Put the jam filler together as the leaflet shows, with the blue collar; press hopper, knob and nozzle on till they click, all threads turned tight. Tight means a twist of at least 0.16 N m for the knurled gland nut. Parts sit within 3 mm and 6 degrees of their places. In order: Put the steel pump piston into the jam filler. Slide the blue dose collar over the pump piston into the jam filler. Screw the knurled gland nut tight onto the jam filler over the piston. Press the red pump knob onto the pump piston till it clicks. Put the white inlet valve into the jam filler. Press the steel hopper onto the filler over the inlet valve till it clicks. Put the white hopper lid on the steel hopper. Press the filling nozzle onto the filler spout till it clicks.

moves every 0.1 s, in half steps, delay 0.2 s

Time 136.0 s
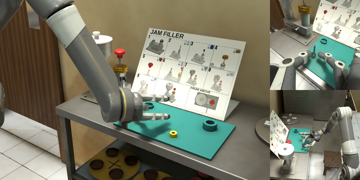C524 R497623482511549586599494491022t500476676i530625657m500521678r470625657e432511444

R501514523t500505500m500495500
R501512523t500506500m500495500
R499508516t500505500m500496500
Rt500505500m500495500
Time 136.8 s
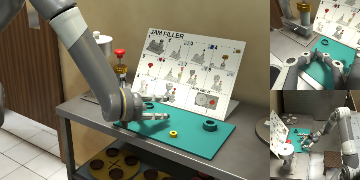C524 R496626487511550586599494491004t500486677i530625657m500513679r470625657e433512446

Rt500519490i500493506m500470483r500493506
Rt500521489i500492506m500468482r500492506
Rt500521489i500492506m500468482r500492506
Ri500492506r500492506
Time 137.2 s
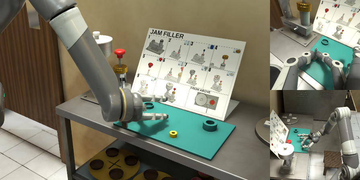C524 R497626487511550586599494491000t500488675i530618663m500511677r470618662e433512446

Ri500492505r500492505
Ri500492505m500467482r500492505
Ri500492505r500492505
Ri500492505r500492505
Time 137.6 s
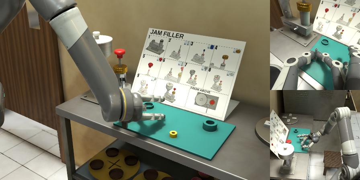C524 R496626487511550586599494491000t500488675i530608669m500511677r470608669e433512446

Ri500492504r500492505e495500485
Ri500494503r500493503e490502466
Ri500495502e488502459
Re487504458
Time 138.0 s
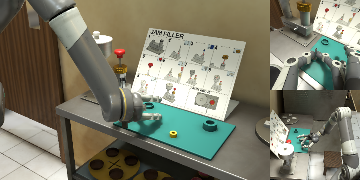C524 R497626487511550586599494491000t500488675i530598675m500511677r470598675e432512442

Ri500497501r500498501e487504458
Re487506458
Re487508458
Re487510458
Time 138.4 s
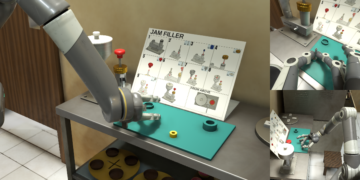C524 R496626487511550586599494491000t500488675i530595676m500511677r470595676e430513433

Re487510458
Re487512458
Re487514458
Re487516458
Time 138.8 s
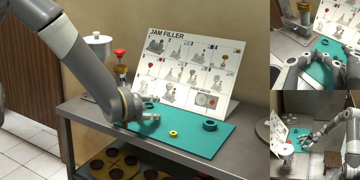C524 R496626487511550586599494491000t500488675i530594676m500511677r470595676e427515424

Re487518458
Re485520457
Re485522460
Re485522460
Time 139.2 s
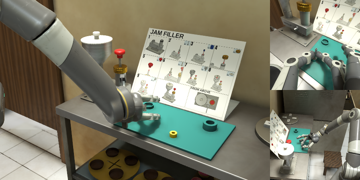C524 R497626487511550586599494491000t500488675i530594676m500511677r470595676e423519414

Re485524460
Re487526461
R500492500e484518470
R500476500
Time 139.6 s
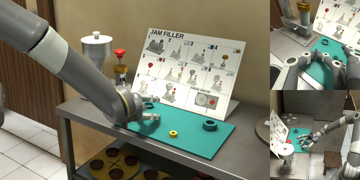C524 R496626487511550586599494491000t500488675i530594676m500511677r470595676e420524406

R496464499497494500500
R484460494487478499500
R473464491476460497500
R462474495467442494500
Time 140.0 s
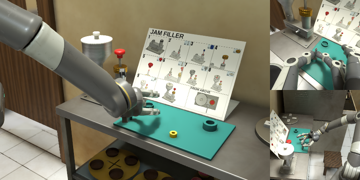C524 R495620486505554584600493498000t500488675i530594676m500511677r470595676e418520408

R456484495463430490500
R456488498460426485500
R455490502459426479500
R454492509462424473500
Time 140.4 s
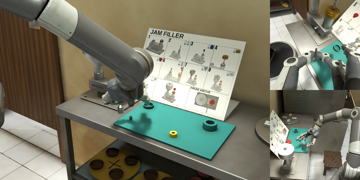C524 R485616484475575561588491547000t500488675i530594676m500511677r470595676e421512422

R455494513466424469500
R457496515472424466500
R457498520477426463500
R457500523481426458500e435452541
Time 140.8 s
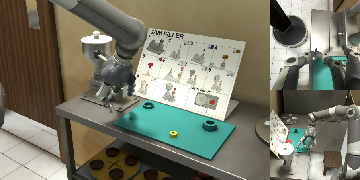C524 R475615485471593523545492589000t500488675i530594676m500511677r470595676e416501437

R460500526488428457500e424454533
R464502527497428456500e414454538
R469506531501432457500e414460538
R475508531505442464500
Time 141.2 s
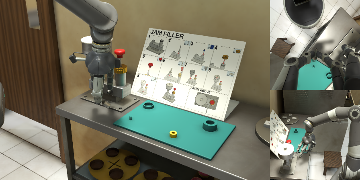C524 R467616491497600505488495599000t500488675i530594676m500511677r470595676e399490446

R483508528510448468500
R487510529514448470500e450488511
R490512532518446471500e475500474
R497514536520448472500e508516429
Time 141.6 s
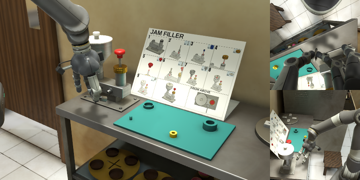C524 R463618498519597515446498584000t500488675i530594676m500511677r470595676e385486451

R503514532522454476500
R506514529519462482500
R510516525516470488500
R511516518512480492500
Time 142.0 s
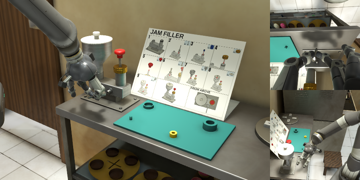C524 R463621505527589536419500559000t500488675i530594676m500511677r470595676e390491434

R509512511
R503506508501498499500
R502502507
hold
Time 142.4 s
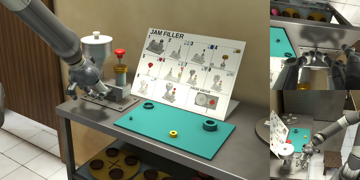C524 R465623509526586543414501551000t500488675i530594676m500511677r470595676e397495428

hold
R500500500
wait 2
R501500501
R502502504501500501500
R503502506
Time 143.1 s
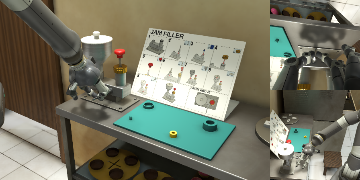C524 R465624509526586543414500551000t500488675i530594676m500511677r470595676e398495428

R505500507
R506498508
R506500508
R506500508
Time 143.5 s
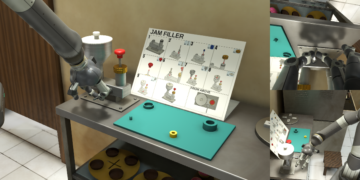C524 R466624511526586544414500551000t500488675i530594676m500511677r470595676e399496429

R506500508
R505500507
hold
hold
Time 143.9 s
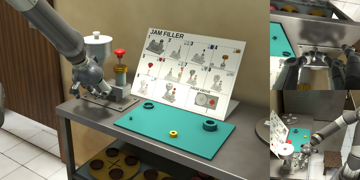C524 R467624512525586544414499551000t500488675i530594676m500511677r470595676e401496430

hold
R505498507
R508498510
R508500510
R508500512501500499500
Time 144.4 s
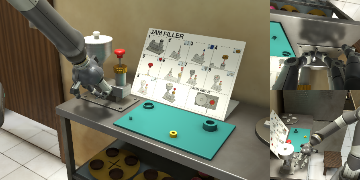C524 R468624513526586544414500551000t500488675i530594676m500511677r470595676e401496431

R509500514
R511498515t500519491m500467481
R512498516
R511500515
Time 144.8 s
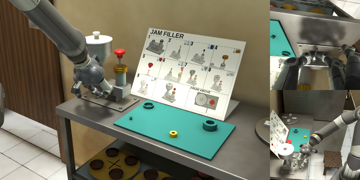C524 R468624514526586544414499551000t500488675i530594676m500511677r470595676e402496432

R511500515t500520490m500468482
hold
hold
R505498507
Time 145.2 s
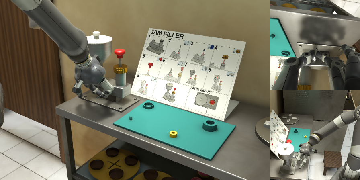C524 R469624514525586544414499552000t500488675i530594676m500511677r470595676e403496432

R500498503
R499500499
R497500497
hold
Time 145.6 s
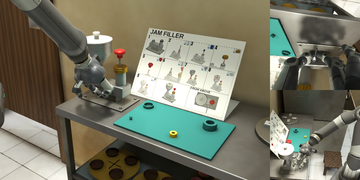C524 R469624514526586544414500551000t500488675i530594676m500511677r470595676e402496432

hold
Rt500511495m500483492
R499496499t500501500m500499500
R499488499t500499500m500501500
R499476499499500501500t500498500m500502500
R499458499494500503500t500497499m500503499
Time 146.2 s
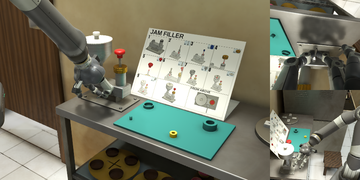C524 R468623514526586544414500551004t500487676i530594676m500513678r470595676e401496431

R496442496490500505500t500491500i500509496m500508500r500509496
R488432486483500509500t500483500i500519490m500516500r500519490
R480426474478500515500t500479501i500520488m500519501r500519489
R474436469477500517500i500516489r500514490e447478525
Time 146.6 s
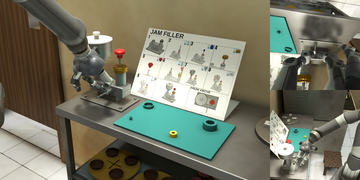C524 R467613513524589539414500551014t500481675i530600674m500518677r470600674e391492432

R474450466479500514500i500512491r500510492
R476464470485500511500i500509493r500509492
R482476473490500508500r500507494e485502484
R488486481493500505500i500502498e496506478
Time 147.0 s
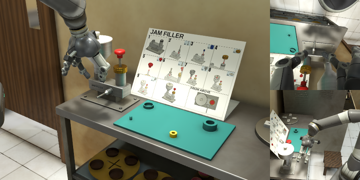C524 R462600505515596524414500551048t500464676i530621660m500534678r470619662e381489435

R492492490i500501499e502508480
R496496496i500501499r500501499e503508481
R498498496e506506484
hold
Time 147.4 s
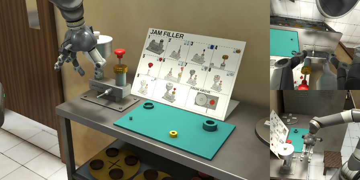C524 R459597502512597521414500552049t500463676i530624658m500535678r470624657e381490430

R500500500
hold
hold
hold
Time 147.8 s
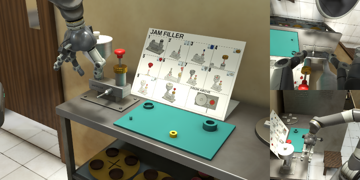C524 R459597501512597521414500552049t500463676i530624657m500535678r470624657e381491429

hold
hold
hold
hold
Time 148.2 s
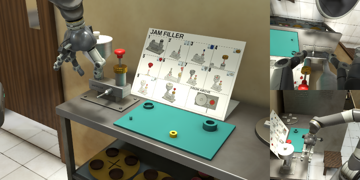C524 R459597501512597521414500552049t500463676i530624657m500535678r470624657e381491429

hold
hold
hold
hold
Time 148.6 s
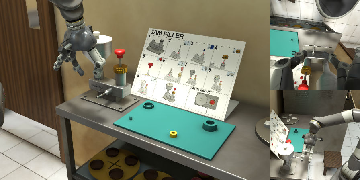C524 R459597501512597521414500552049t500463676i530624657m500535678r470624657e381491429

done
